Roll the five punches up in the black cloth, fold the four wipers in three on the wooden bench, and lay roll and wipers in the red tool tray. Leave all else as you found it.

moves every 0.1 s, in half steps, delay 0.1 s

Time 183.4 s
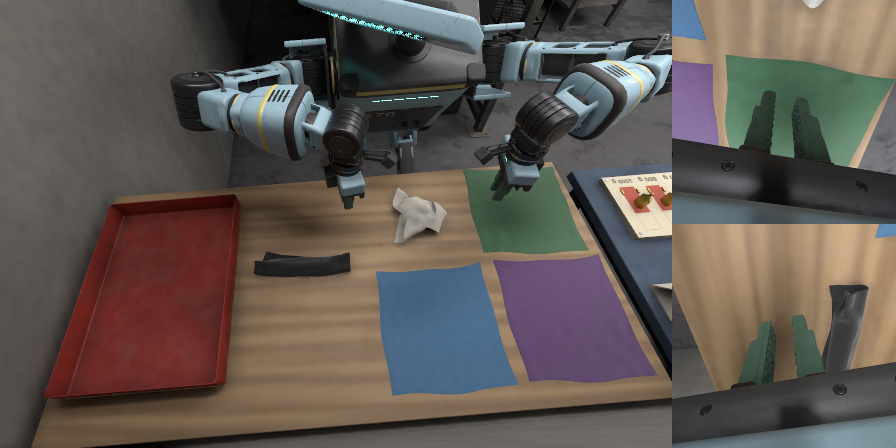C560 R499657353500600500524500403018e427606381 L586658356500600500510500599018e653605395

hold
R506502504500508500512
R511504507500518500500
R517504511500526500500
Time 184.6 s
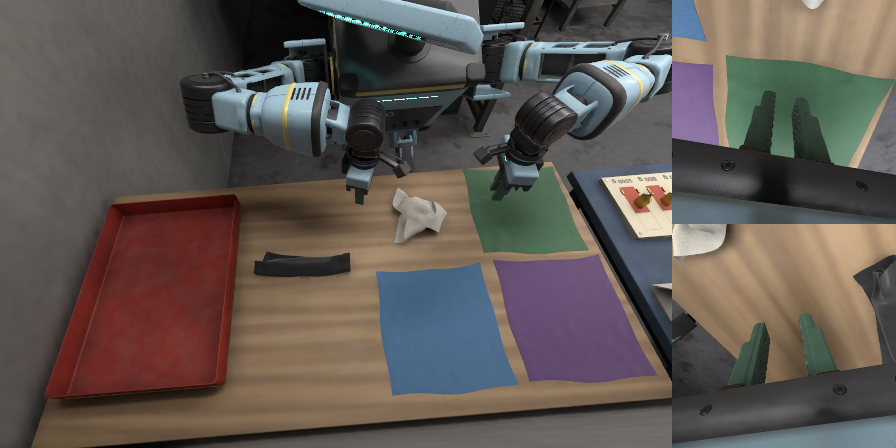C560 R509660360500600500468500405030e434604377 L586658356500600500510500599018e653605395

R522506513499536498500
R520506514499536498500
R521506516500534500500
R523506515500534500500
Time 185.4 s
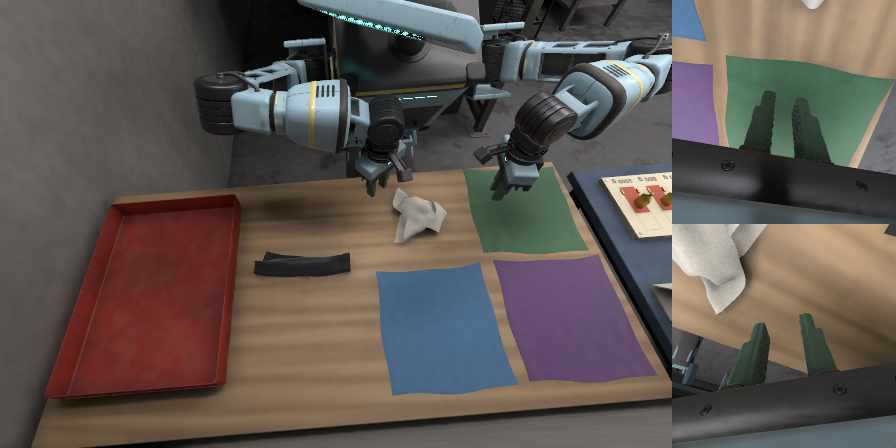C560 R518663366500600500424500436030e442602373 L586658356500600500510500599018e653605395

R521506516500534500500
R523506515500534500500
R522506513500536500500
R520506514500536500500
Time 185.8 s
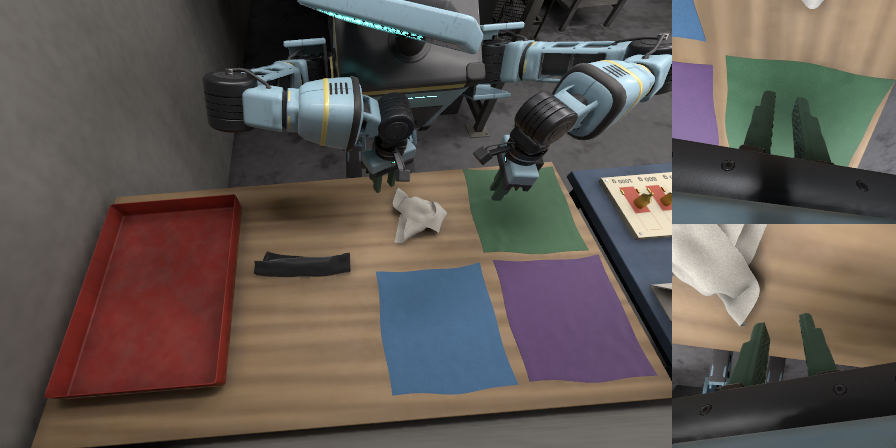C560 R523664369500600500409500458030e447600372 L586658356500600500510500599018e653605395

R521506516499534498500e520508491
R521508516500534500500e519510489
R523508515500536500500
R523508515500536500500
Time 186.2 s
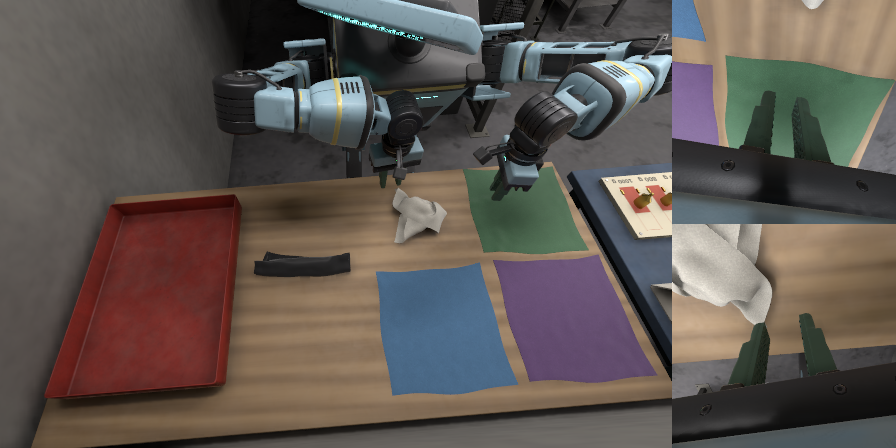C560 R528666372500600500401500484030e451600371 L586658356500600500510500599018e653605395

R521510516500536500500
R521512516500536500500
R521516516500534500500
R519522516500532500500
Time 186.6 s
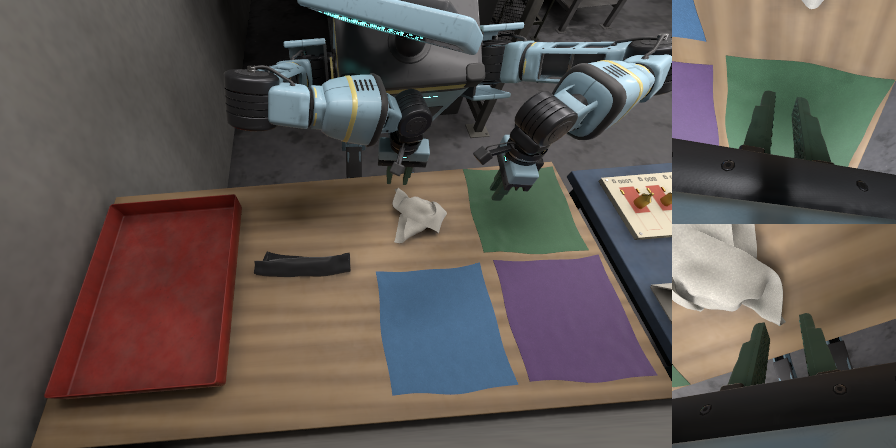C560 R533668376500600500401500512030e457598370 L586658356500600500510500599018e653605395

R516526515500528500500
R513528512499520498500
R508526510499514498500
R505514507500508500500
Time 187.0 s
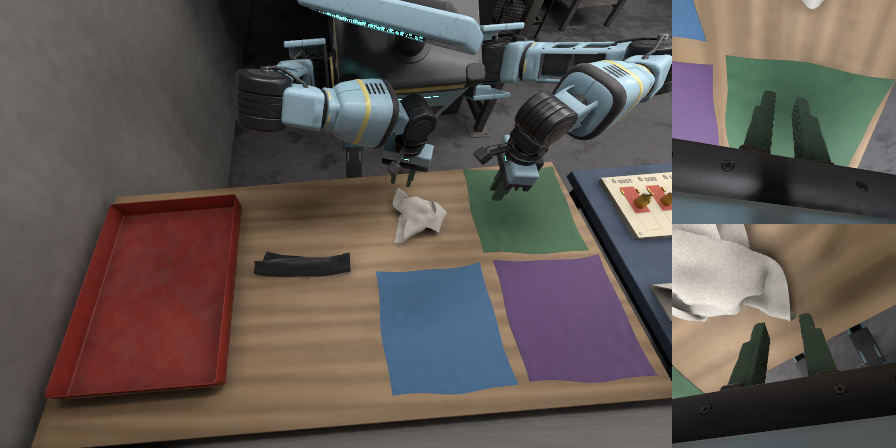C560 R536674379500600500405500530030e462597370 L586658356500600500510500599018e653605395

hold
R500500500
hold
hold
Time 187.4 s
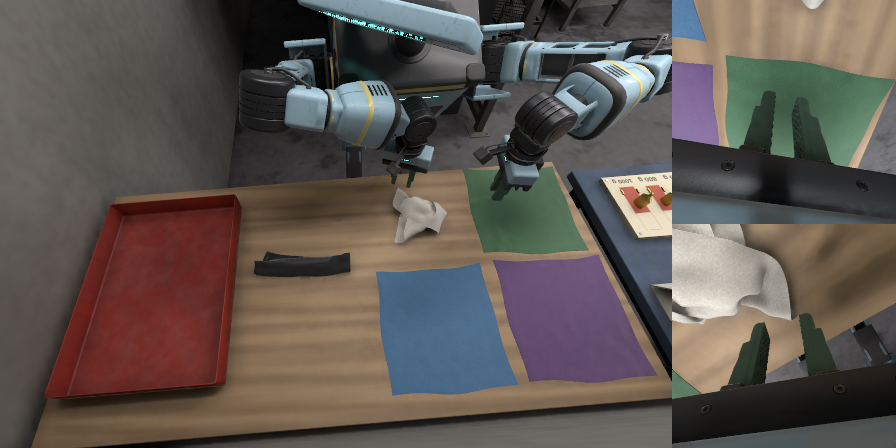C560 R536675379500600500405500532030e464598369 L586658356500600500510500599018e653605395

R500510500
R498520501502502499500e504502499
R498530501502504499500e507506495
R498536501500504500500
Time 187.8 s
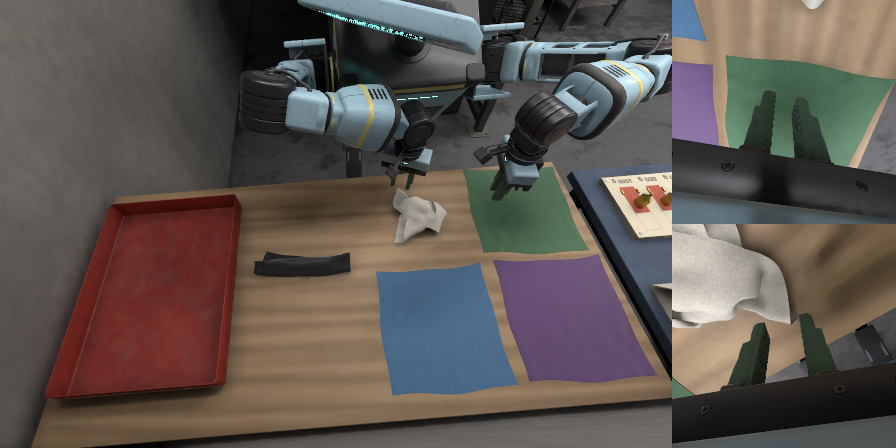C560 R536678379500600500406500533030e464598369 L586658356500600500510500599018e653605395

R499540503500504500500
R499538503500506500500
R498528501
R500518500
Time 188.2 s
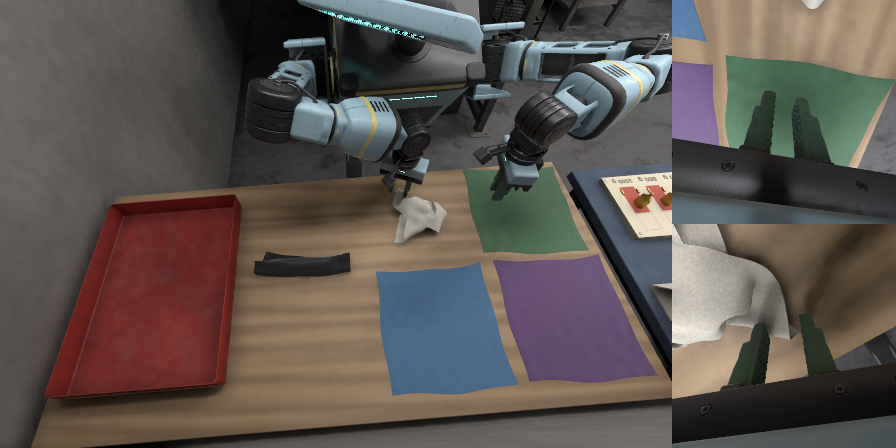C560 R536686380500600500407500537030e466601367 L586658356500600500510500599018e653605395

R500510500
hold
hold
hold
